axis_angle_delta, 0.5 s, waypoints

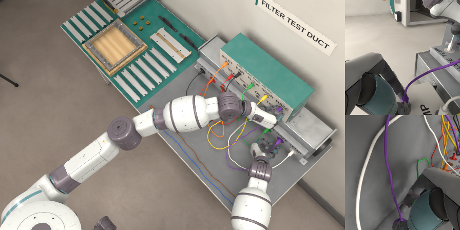R 1072 -247 49, 87 -20 -44, 1 92 -39, 8, tips 21 38 153, 24 78 154, 9 55 93. L 1120 -176 276, 87 -3 -49, 3 100 0, 0, tips 22 -44 153, 25 -72 154, 9 -55 78. Base. Camera 546 -370 1479, 18 37 -91, 75 -65 -12

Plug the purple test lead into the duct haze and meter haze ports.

right position: 0.4 -0.2 -0.3; rotation: 0.27 0.96 -0.06 0.2; gripper: 0.0; thumb: 0.1 0.6 0.0; index: 0.0 -0.5 0.0; middle: 0.0 0.0 0.0
left position: 0.8 0.0 -0.5; rotation: 0.16 -0.87 0.47 0.2; thumb: 0.3 -3.2 -1.4; index: 0.5 3.1 -1.5; middle: 0.0 0.0 0.0
base: 0.0 0.0 0.0
